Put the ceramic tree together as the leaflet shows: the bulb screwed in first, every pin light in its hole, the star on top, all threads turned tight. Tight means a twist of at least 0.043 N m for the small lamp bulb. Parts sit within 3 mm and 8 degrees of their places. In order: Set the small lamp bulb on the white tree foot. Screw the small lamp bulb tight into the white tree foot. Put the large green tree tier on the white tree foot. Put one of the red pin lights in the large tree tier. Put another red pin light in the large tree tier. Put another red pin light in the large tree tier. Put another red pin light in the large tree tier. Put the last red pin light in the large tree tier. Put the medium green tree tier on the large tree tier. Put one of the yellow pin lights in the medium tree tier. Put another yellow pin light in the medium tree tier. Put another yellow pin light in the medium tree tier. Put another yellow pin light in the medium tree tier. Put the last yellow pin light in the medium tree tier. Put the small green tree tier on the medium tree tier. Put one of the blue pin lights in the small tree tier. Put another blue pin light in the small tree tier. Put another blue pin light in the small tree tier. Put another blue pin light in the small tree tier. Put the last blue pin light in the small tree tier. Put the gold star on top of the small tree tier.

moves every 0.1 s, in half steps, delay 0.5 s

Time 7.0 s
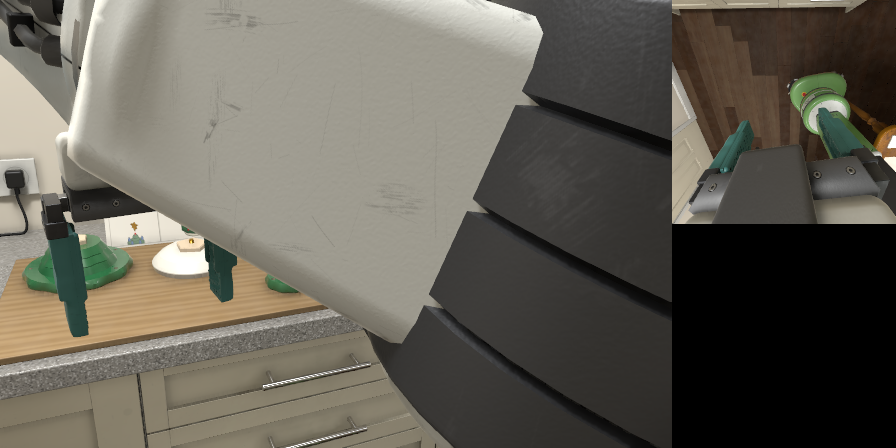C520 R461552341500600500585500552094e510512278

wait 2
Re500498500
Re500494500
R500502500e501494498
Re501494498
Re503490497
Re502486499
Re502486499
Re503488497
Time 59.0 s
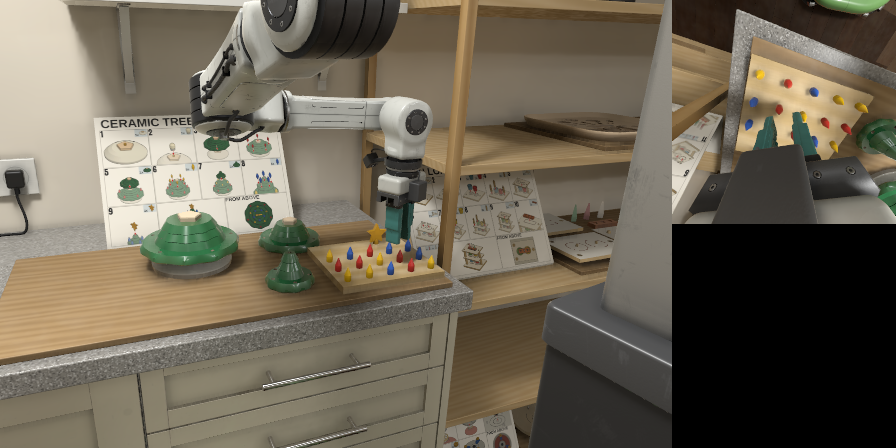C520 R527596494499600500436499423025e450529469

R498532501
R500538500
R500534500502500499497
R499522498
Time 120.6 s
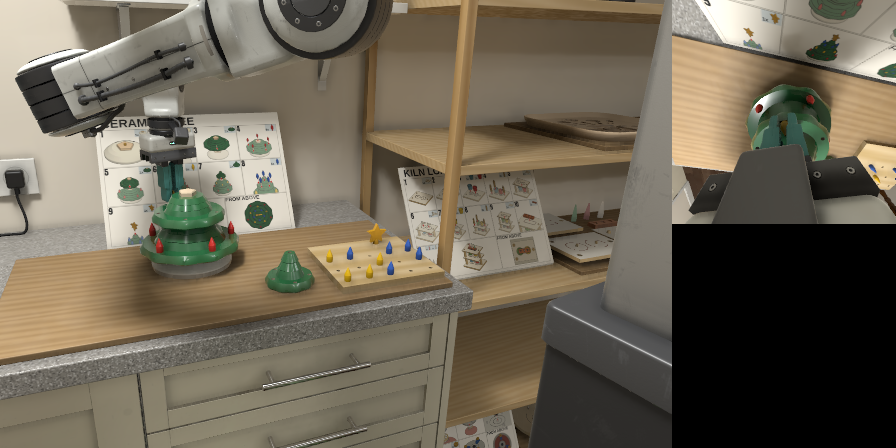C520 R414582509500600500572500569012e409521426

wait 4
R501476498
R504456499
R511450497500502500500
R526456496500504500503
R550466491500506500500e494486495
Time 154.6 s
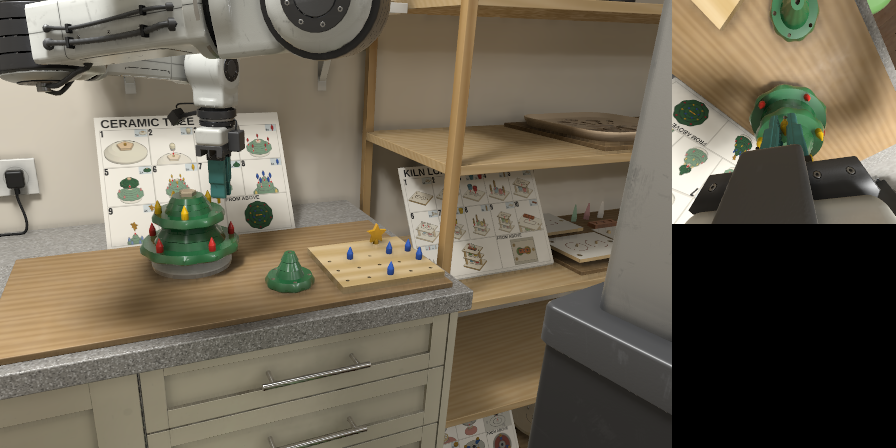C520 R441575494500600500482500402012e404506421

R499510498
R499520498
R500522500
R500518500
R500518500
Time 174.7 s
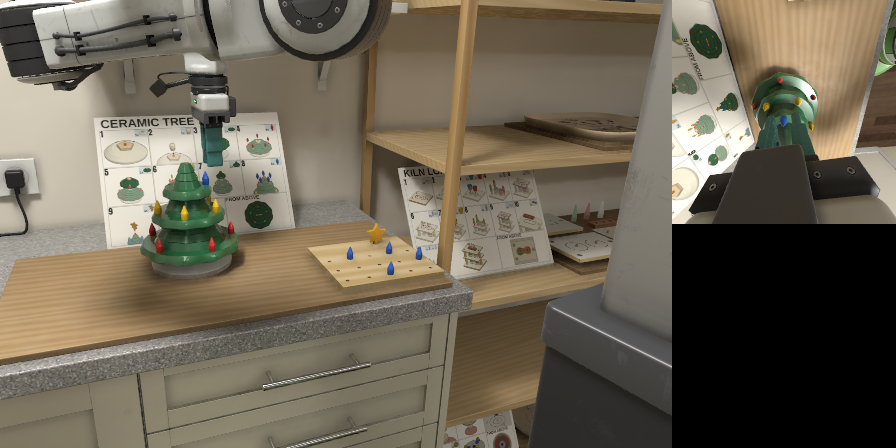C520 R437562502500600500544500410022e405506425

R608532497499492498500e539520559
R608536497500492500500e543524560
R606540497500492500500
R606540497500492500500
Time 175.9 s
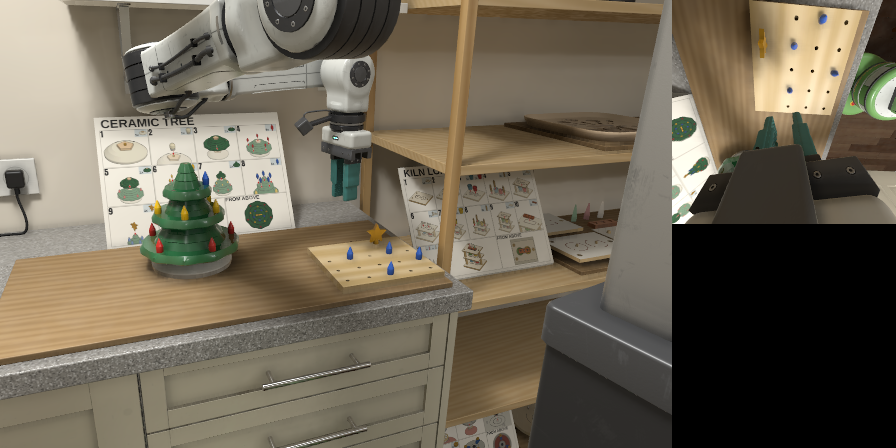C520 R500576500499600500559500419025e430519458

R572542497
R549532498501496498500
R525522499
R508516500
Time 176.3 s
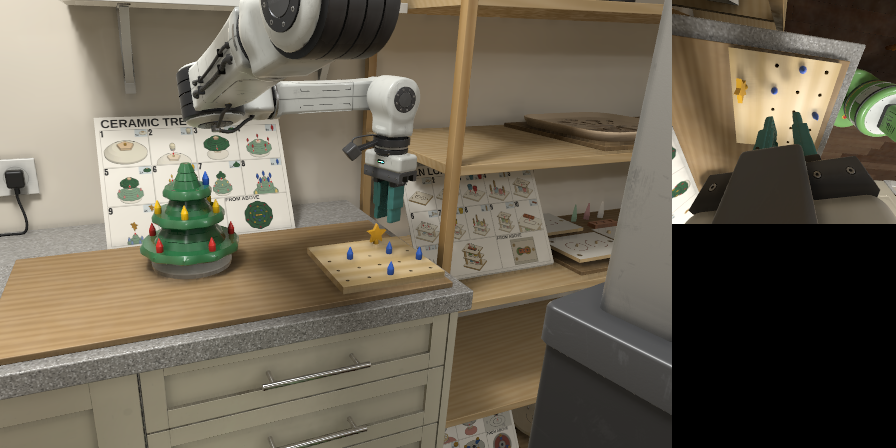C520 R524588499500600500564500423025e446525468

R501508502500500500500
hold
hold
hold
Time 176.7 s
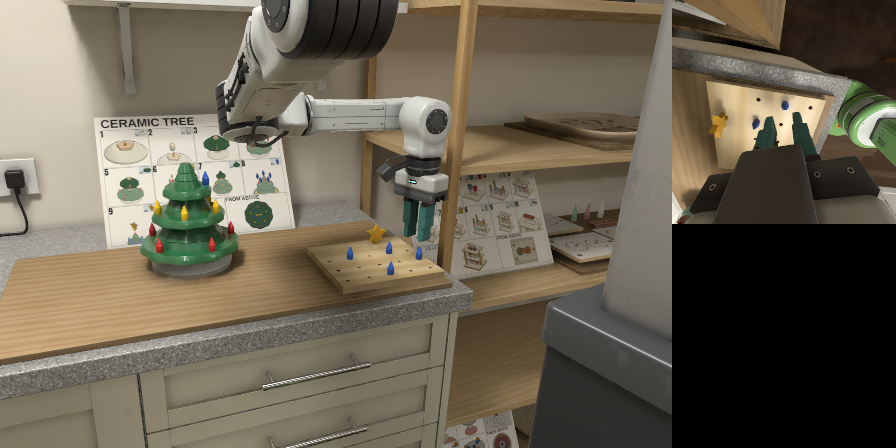C520 R537596499500600500567500426025e459531472

R499516498
R501532498
R501538498e505512496
R500532500500500500497
R500520500
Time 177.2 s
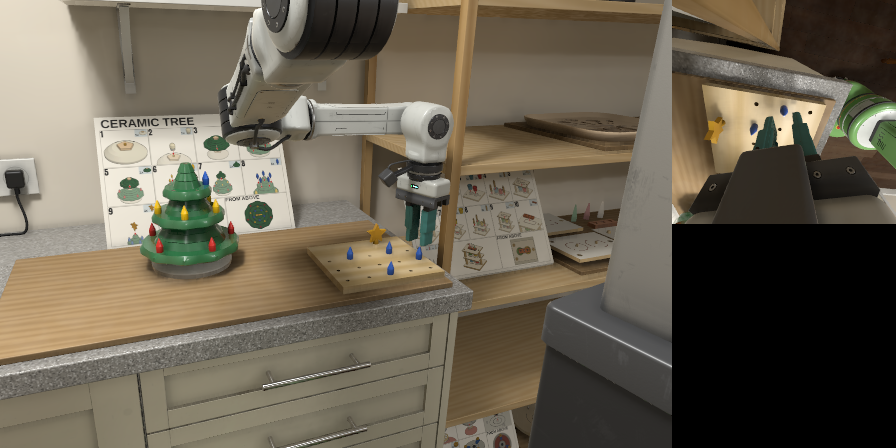C520 R538598499500600500567500426025e460533472

R500510500
hold
hold
R500498500500500500497
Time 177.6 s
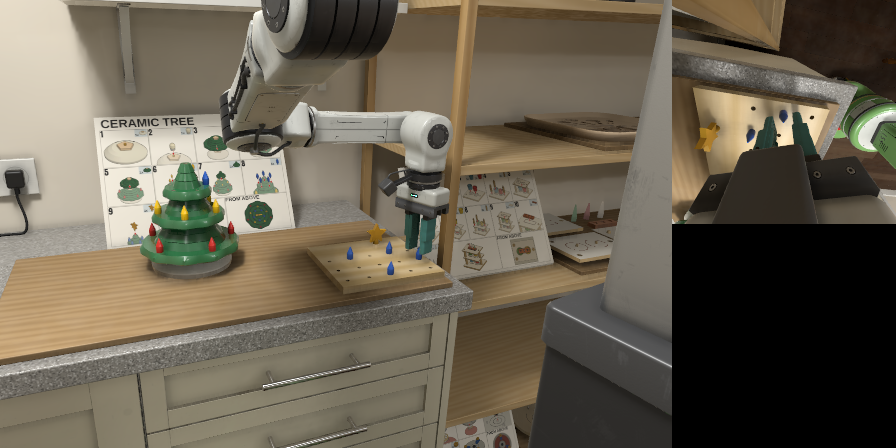C520 R538604499500600500567500426025e461535471

hold
R500500500500500500497
hold
R501500498500502500497
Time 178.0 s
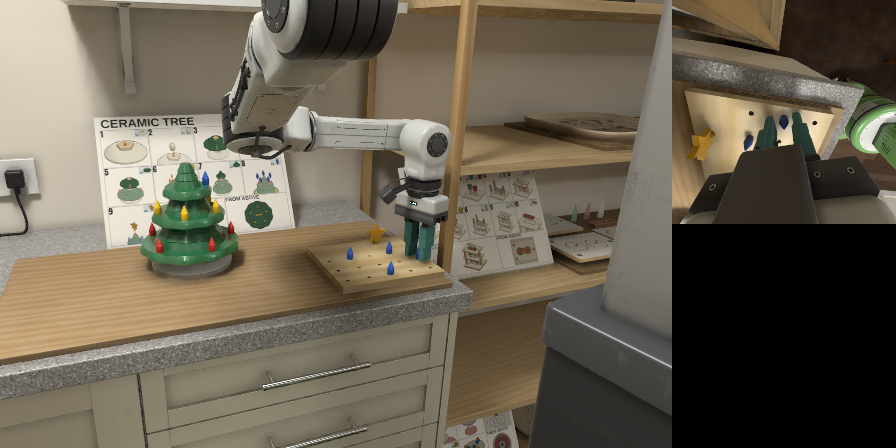C520 R538607499500600500567500426022e461536471

hold
R500498500500500500497
hold
R500500500500500500497
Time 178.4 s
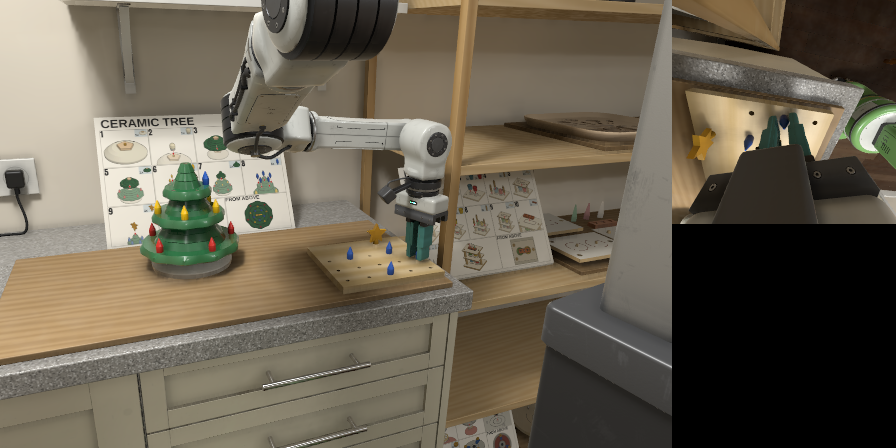C520 R538607499500600500567500426016e461536471

hold
hold
hold
hold
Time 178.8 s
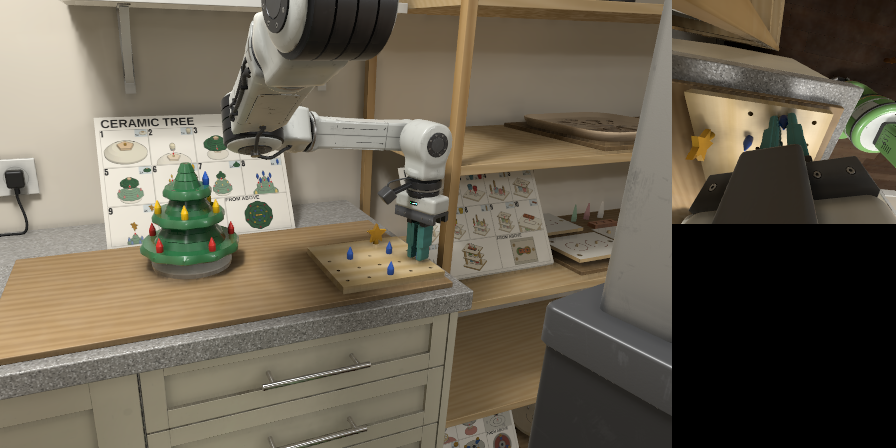C520 R538607499500600500567500426013e461536471

R500484500
R498468499
R480466498500498500500
R458470498500496500500
R430470496500494500500
R411466489500492500500e419478466
R399464485500492500500
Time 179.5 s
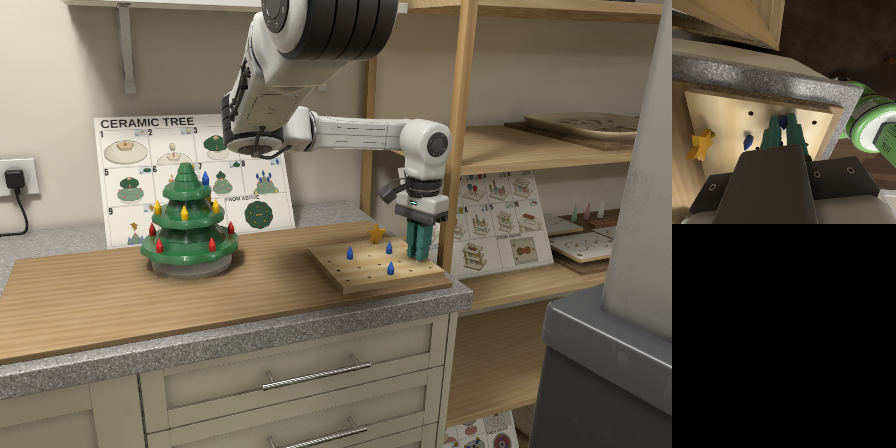C520 R538606499500600500567500426012e461536471

R397464483500492500500
R396464481500490500500
R396464479499490502500e419472441
R397464477499492502500e423468438
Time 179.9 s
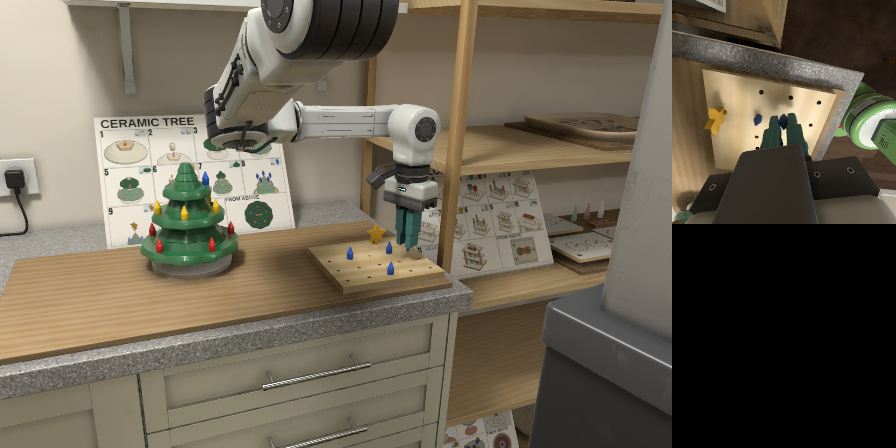C520 R530599498500600500569500427012e453533469

R397466477498492501500e427470430
R397466477500492500500e431470425
R396464479500492500500
R397464479498492501500
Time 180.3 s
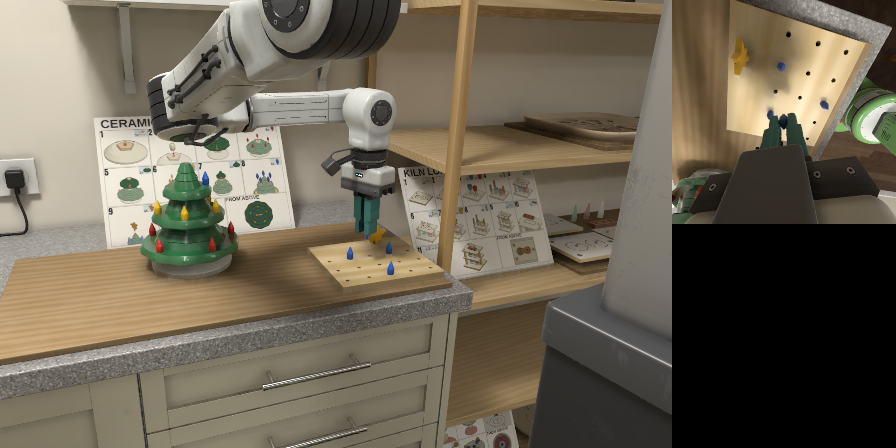C520 R509591495501600501573500432012e434529458

R396466481498490501500
R396466481500492500500
R395466484500492500500e462466422
R396464488500492500500
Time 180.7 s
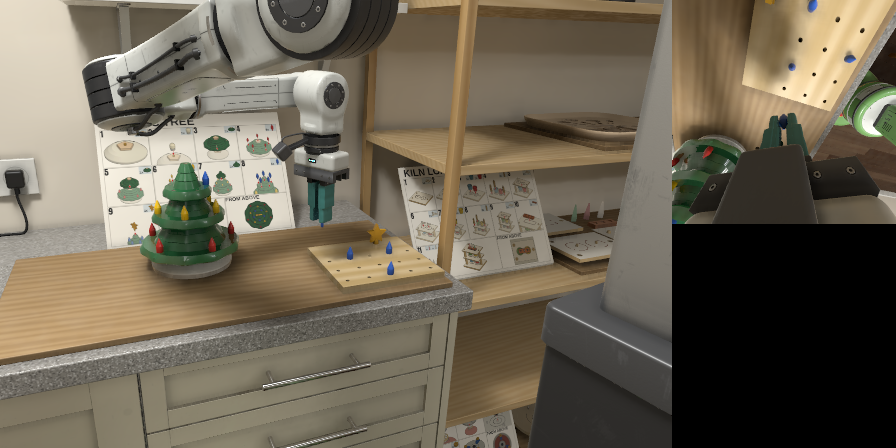C520 R487584490500600501577500437012e418522443

R395464492501490502500
R394464495501490502500
R396464500498492501500
R398468510498492501500e491472471
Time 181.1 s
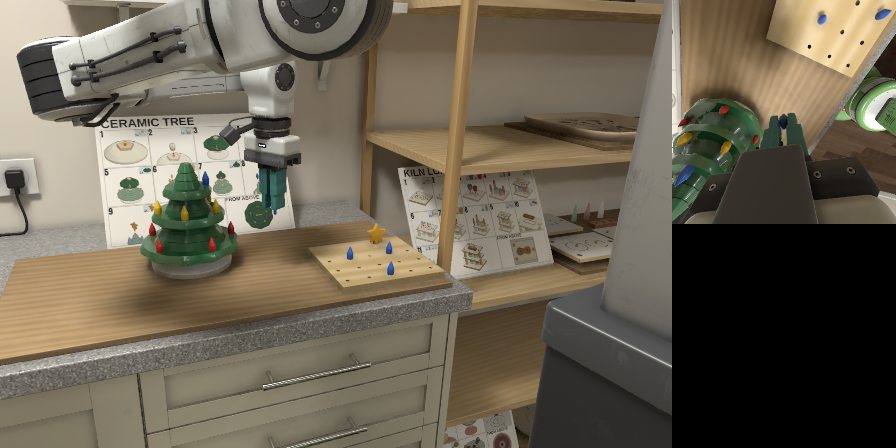C520 R467578486500600500581500441012e408517426

R407470518500492500500e493470485
R429480520
R453490516501496502500
R478500511
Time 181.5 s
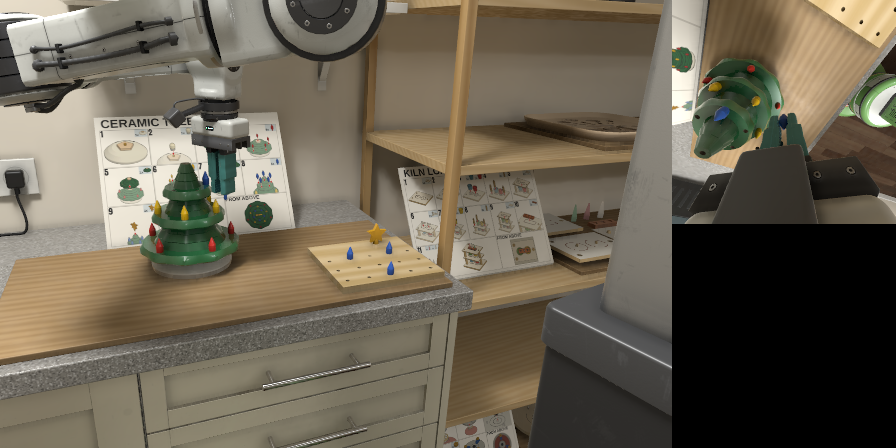C520 R442569484500600501585500447012e402510411

R493506504
hold
hold
hold
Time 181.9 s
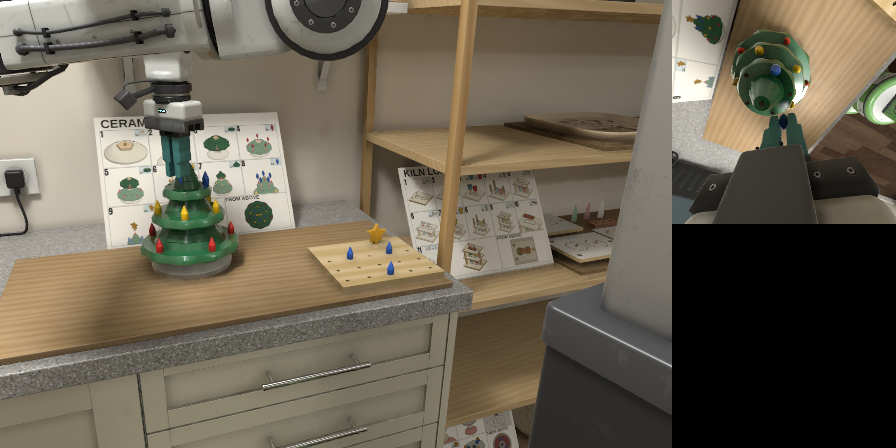C520 R423563487501600500587499451012e401505407

hold
hold
R500498500
hold
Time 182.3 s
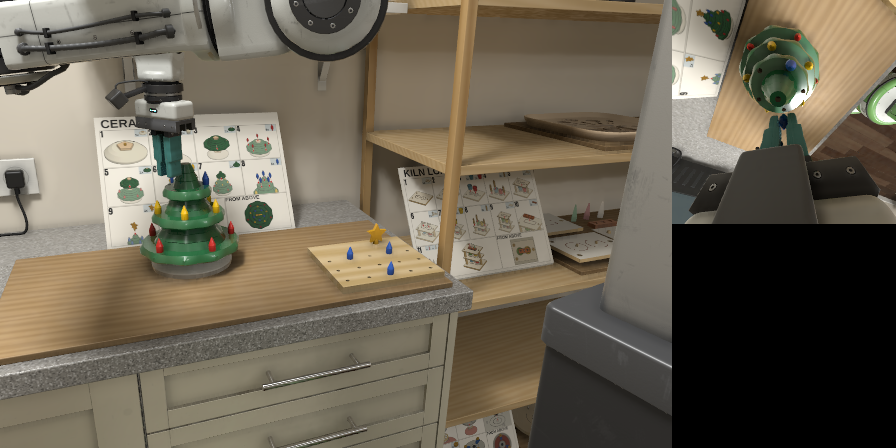C520 R420564488500600500588500452012e401505408

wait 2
R502510501
R502520501
R502522501
R500518500
R500518500
R500518500
hold
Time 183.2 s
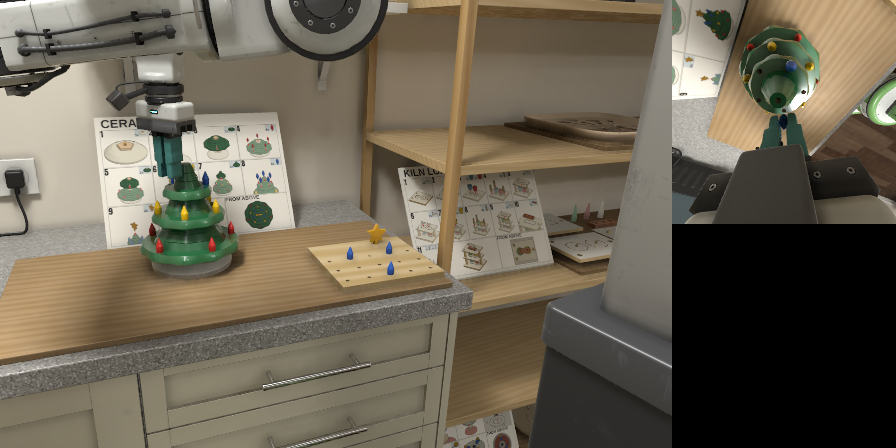C520 R421565488500600500588500452012e401506408

hold
hold
R501500498499500498510
hold
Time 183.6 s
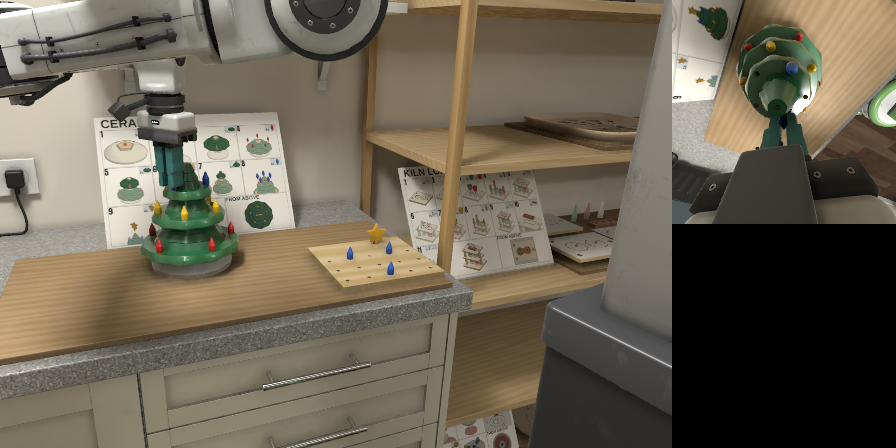C520 R421569489500600500588500452012e401508408

R500500500
hold
hold
hold
hold
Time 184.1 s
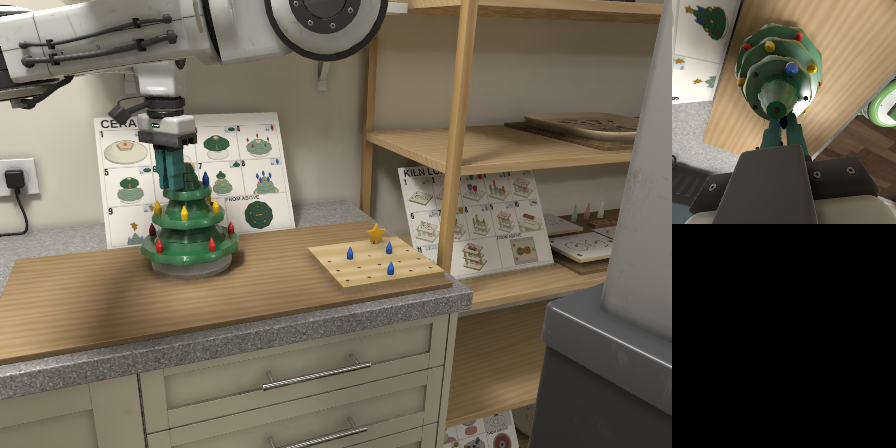C520 R421570488500600500588500452012e401509408

hold
R500478500
R502456499
R508444498501498502500e496468499
R518446499500496500503e497476505
R535458500500494500500e502494512
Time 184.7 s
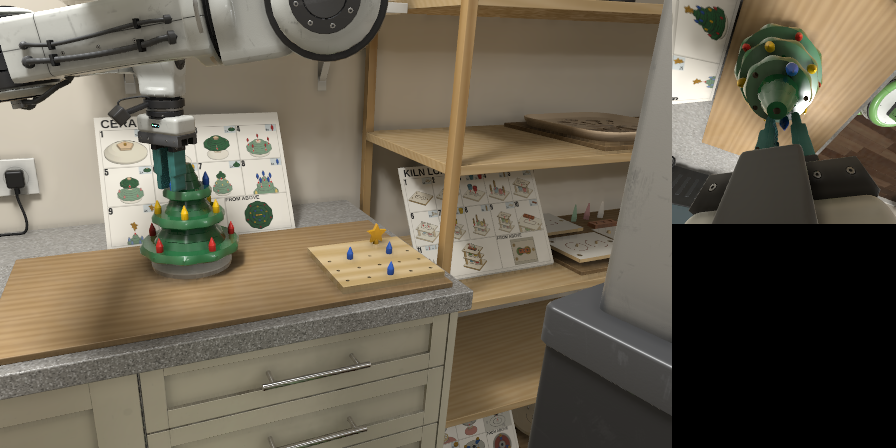C520 R421570489501600500588499452022e401509408

R553478503500494500500e504504522
R575496506500494500500e508506533
R592514508500492500500e511512543
R602526511500490500500e516520554
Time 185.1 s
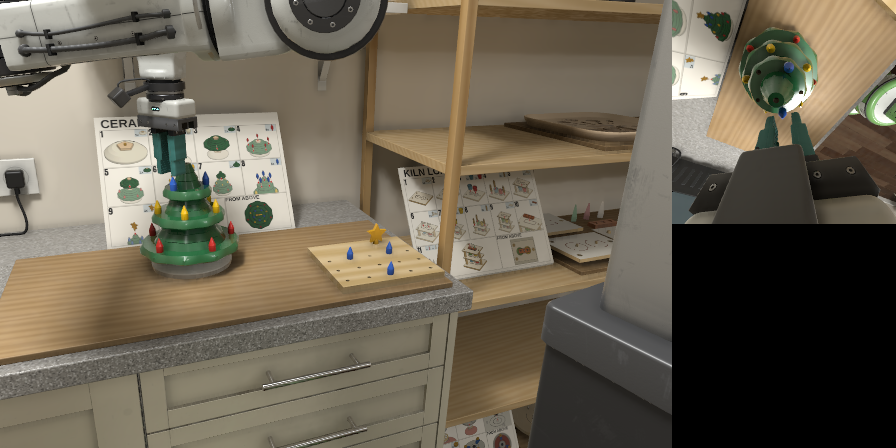C520 R422562488500600500588500453022e401506408

R601532515499490498500e520524561
R599534518499492498500
R600536520500492500500
R600538520500490500500
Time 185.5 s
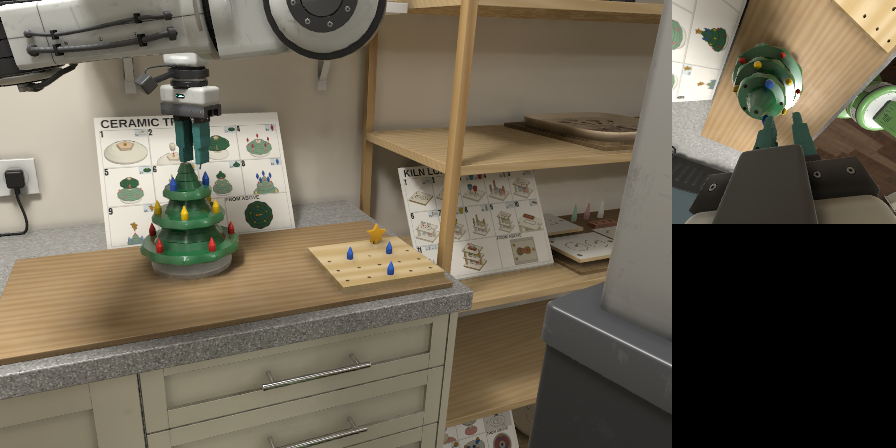C520 R432558489500600500590500457025e402505412

R598540520500490500500
R596540521500490500500e544526570
R597540523500492500500e548526569
R597540523501492498500e554526567
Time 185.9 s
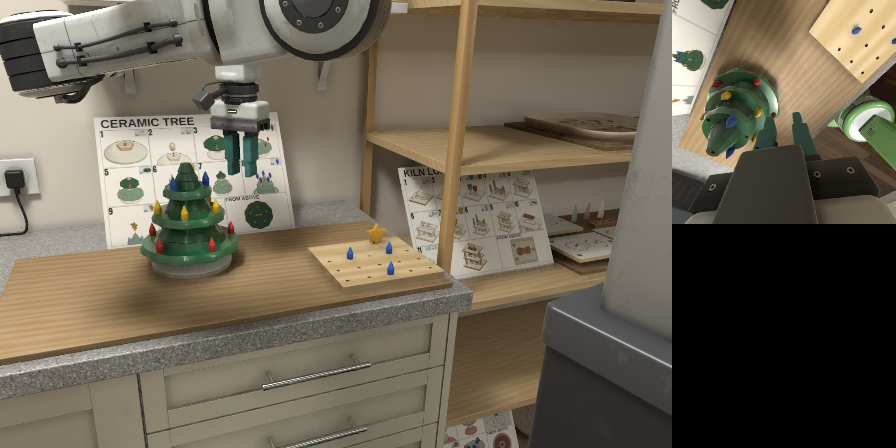C520 R453564492500600500593500463025e406510424

R597542523502490499500
R596542521500490500500
R596542521500492500500
R596542521502492499500
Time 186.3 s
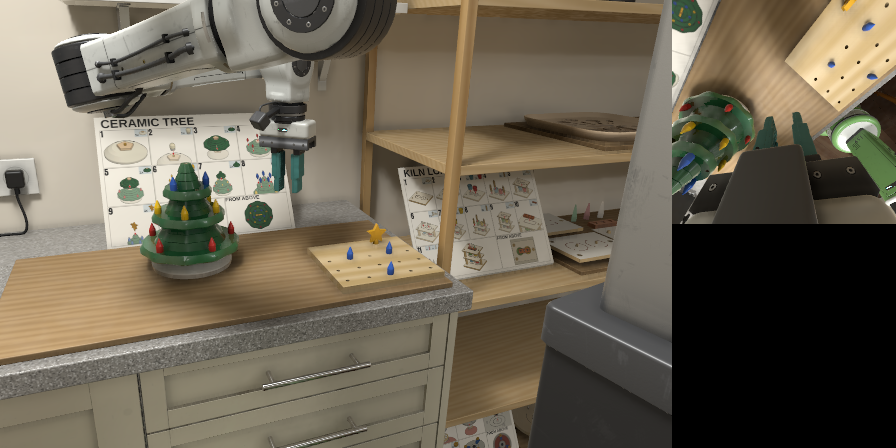C520 R476573497500600500596500471025e414516439

R596544519502490499500e574528551
R593544518500490500500e575524546
R586542516500492500500e572524539
R569536513501494498500e558522526
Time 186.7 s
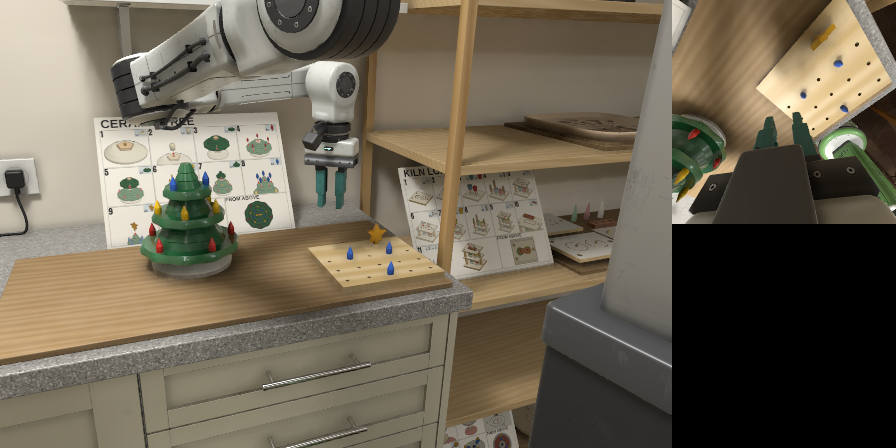C520 R496582502500600499597500477025e427522454

R547528509502494499500
R524520503
R511514501
R500508500
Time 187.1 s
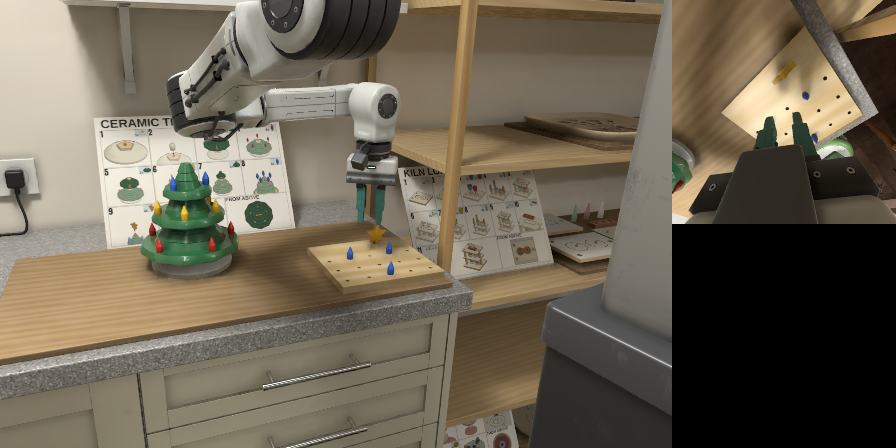C520 R516592506500600500599500484025e442528465

hold
hold
hold
R500514500
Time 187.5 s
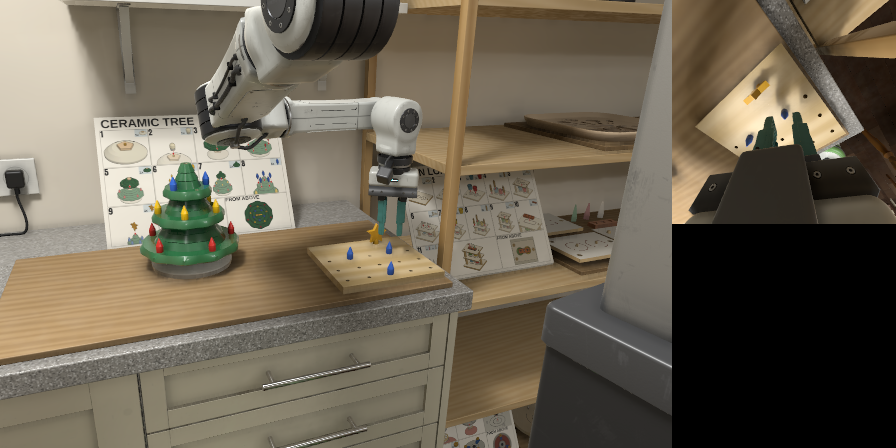C520 R525598507500600500599500487025e452532469

R500532500
R500538500
R500534500499500498497
R500520500
R500510500
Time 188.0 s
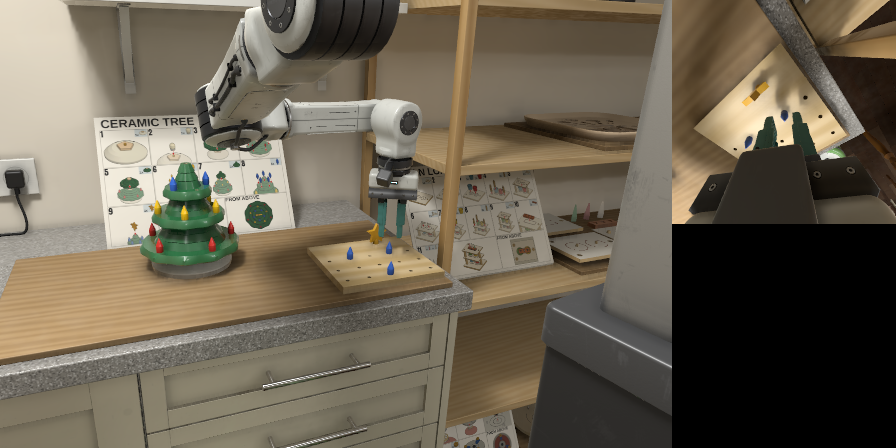C520 R525598507500600500599500487025e452533468

R500502500500500500497
R500500500500500500497
R500498500500500500497
R500498500500500500497
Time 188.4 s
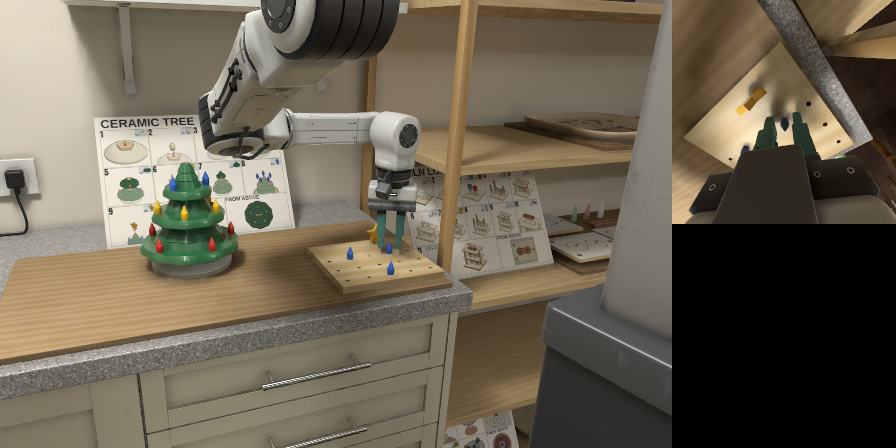C520 R525604507500600500599500487025e453536467

R500498500500500500497
R500500500500500500497
R500500500500500500497
R500500500500500500497
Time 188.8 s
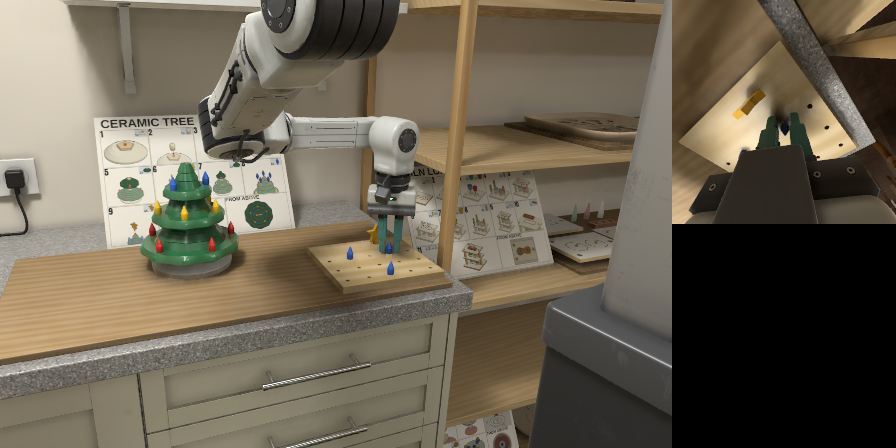C520 R525607507501600500599499487019e453537467

hold
R500500500500500500497
R500496500
R500482500
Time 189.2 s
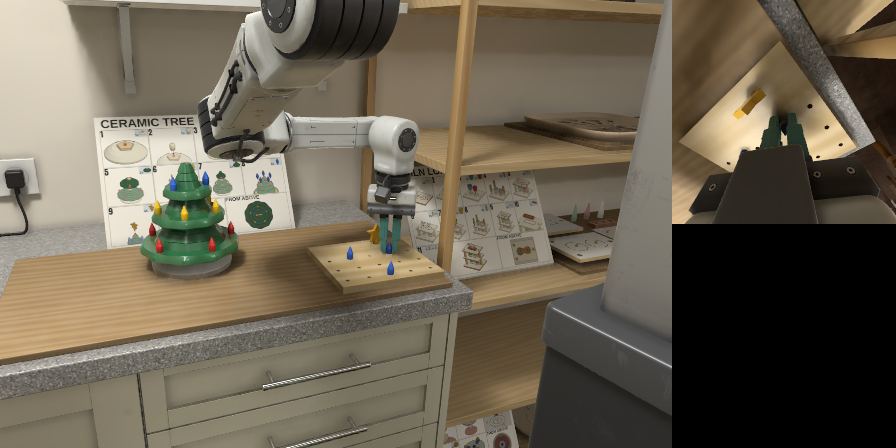C520 R525607507501600500599499487013e453537467

R498468501e492480507
R478460503500498500500
R456458505500496500500
R430452511500494500500
R412448512500494500500
R399446512500492500500e429464467
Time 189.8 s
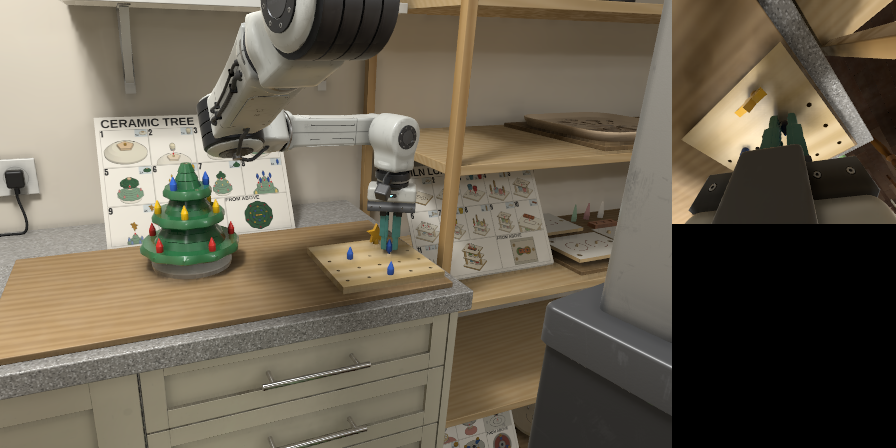C520 R525604508501600500599499487012e453537467

R396446509500492500500
R394448507499492502500
R392452503498492501500
R392456501500492500500
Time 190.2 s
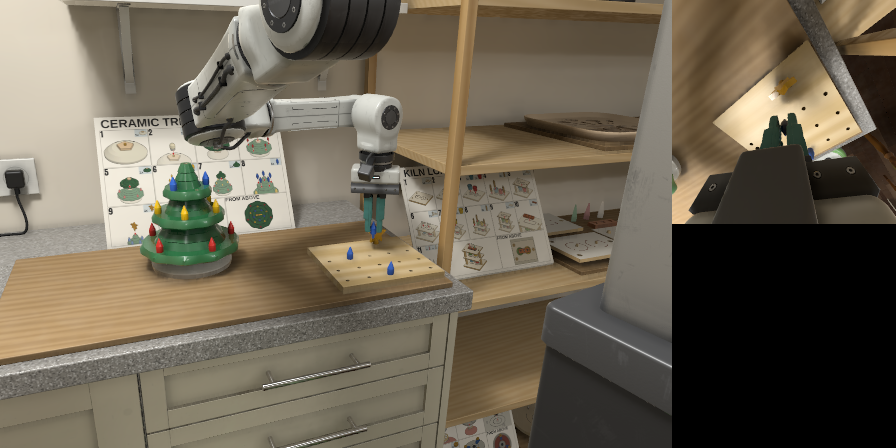C520 R516596509501600500599499489012e446532465

R392456501500492500500e446468452
R391460500500492500500e450464452
R391462498498492501500
R389462494498492501500
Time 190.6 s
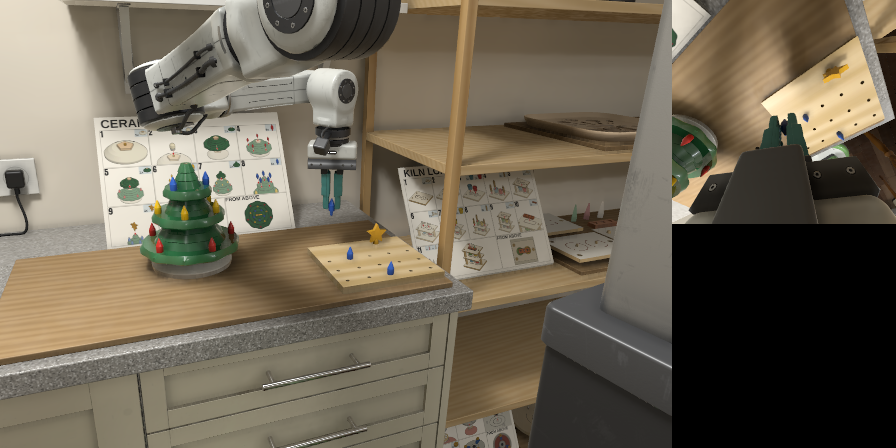C520 R492584511500600500600500495012e431525457

R389462494501492502500
R389466492501490502500
R391468491500492500500e469472453
R390470489500492500500
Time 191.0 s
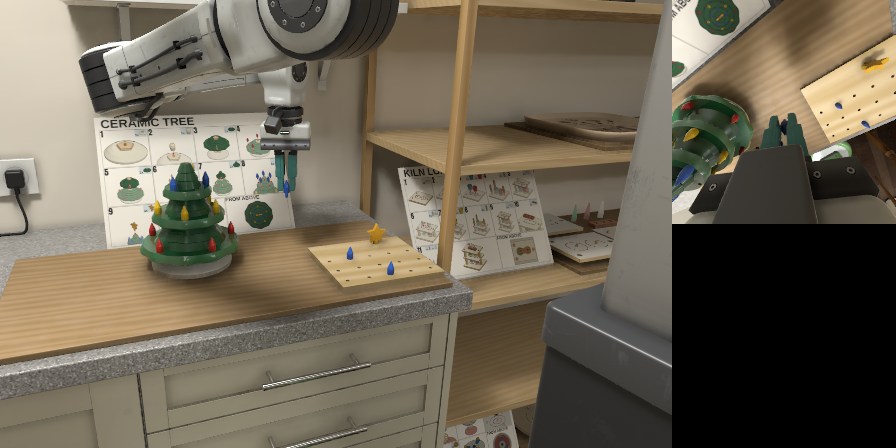C520 R469575511501600500600499501012e419519447

R397474490500492500500
R420482491500494500500
R446492493501496502500
R472502498
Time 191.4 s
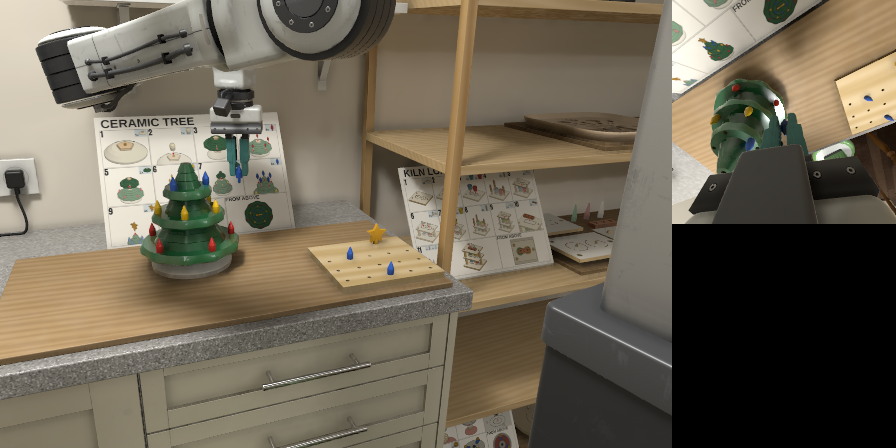C520 R445568510501600500600499508012e412514436

R491506498
hold
R502502499
hold
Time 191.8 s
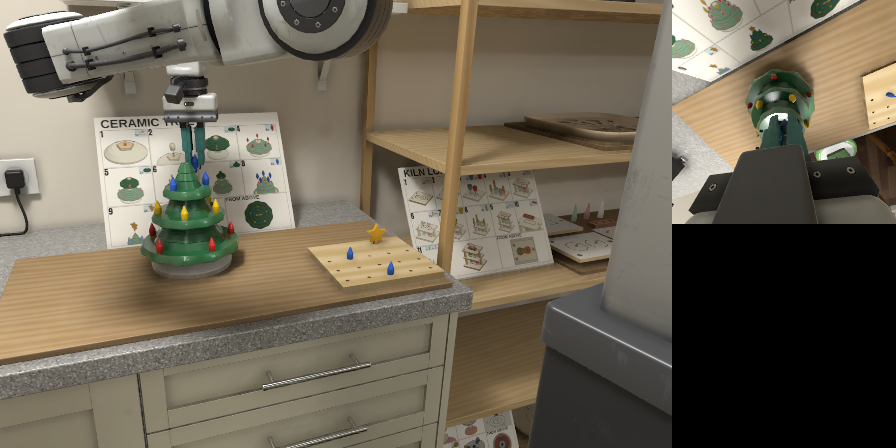C520 R426563508501600500599499512012e407510428

hold
hold
R502508499
R502518499
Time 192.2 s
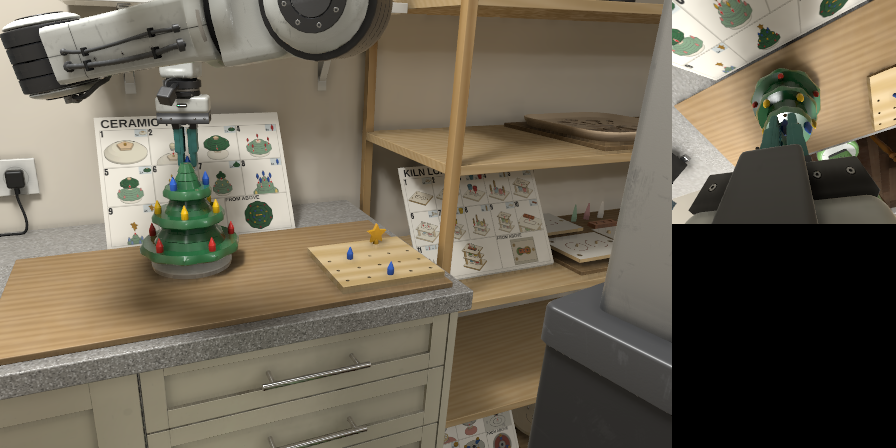C520 R424564508500600500599500513012e407510427

R500522500
R501518502
R501518502
R500516500e501502502
R499510498
hold
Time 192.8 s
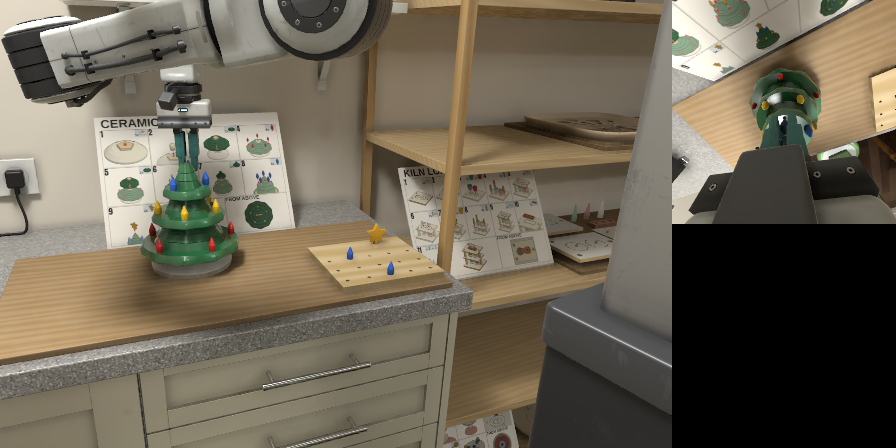C520 R424567508500600500599500513012e407511427

hold
R500502500498500501510
hold
R500502500500500500500
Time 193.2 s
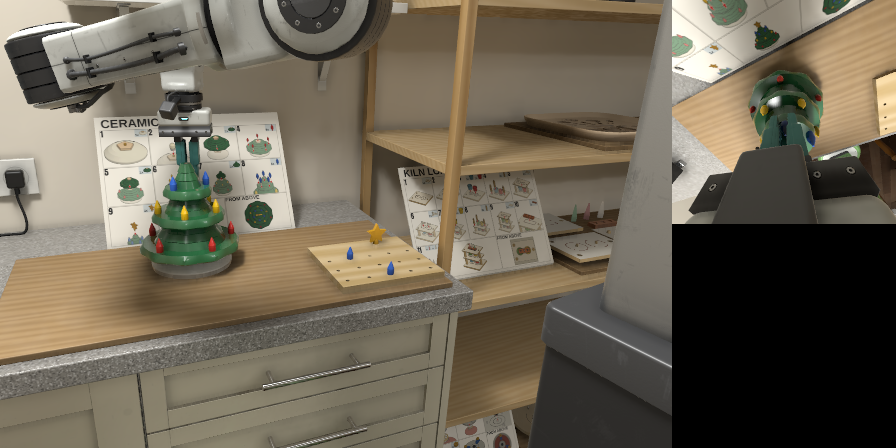C520 R424570508500600500599500513012e407513427

hold
hold
hold
hold
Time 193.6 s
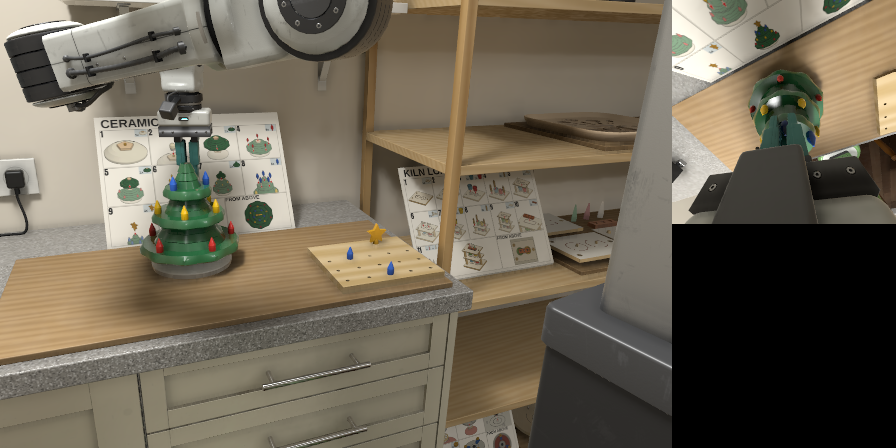C520 R424570508500600500599500513012e407513427

hold
R502476499
R502456499
R507452502500498500500
R514464506500496500503
R532482509500496500500
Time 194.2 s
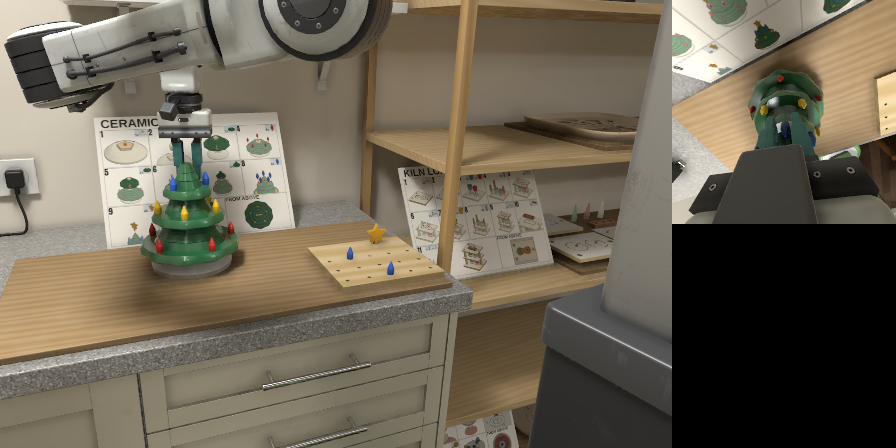C520 R424570508500600500599500513022e407513427

R551500510500494500500e508498520
R574518509500492500500
R590530506500490500500
R599536501500490500500
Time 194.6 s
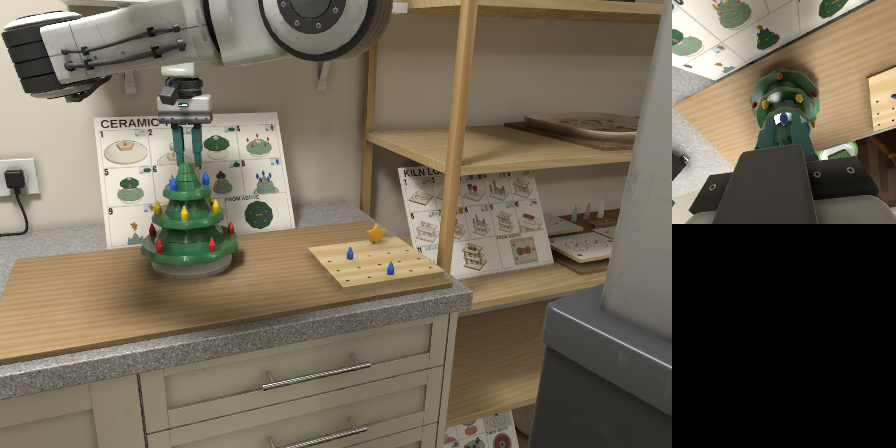C520 R425563508500600500599500514022e407510427

R601536496499490498500
R602538490499488498500e524528530
R598538487500488500500
R597538483500490500500
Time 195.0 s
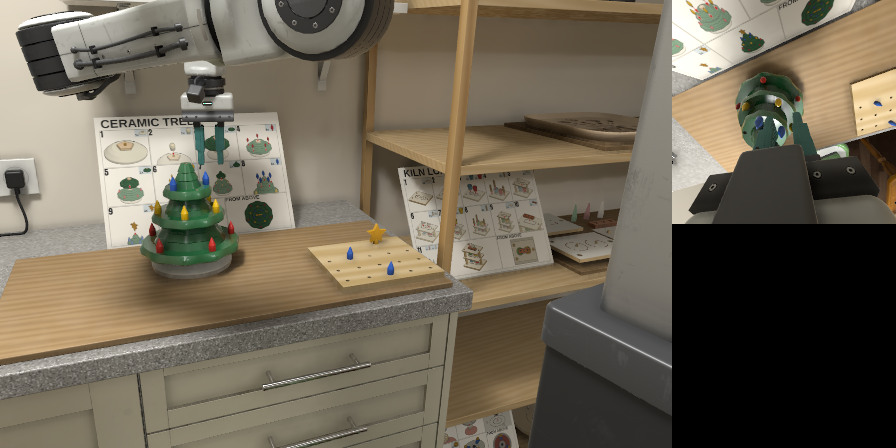C520 R437564510500600500598500519025e408510432

R599538481500490500500
R598540479500490500500
R596542477500490500500e536534531
R592546474499488498500e538534530
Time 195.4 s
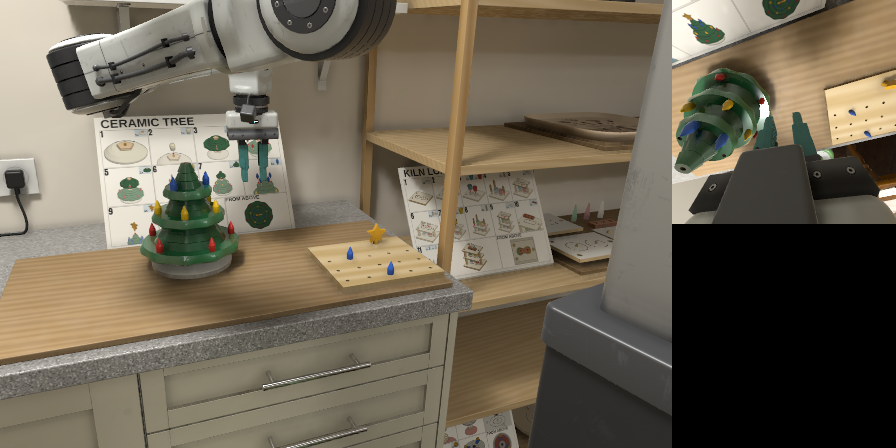C520 R458572509500600500596500527025e413516438

R591548475499488498500
R586550474500490500500
R580550476500490500500
R563542479500492500500
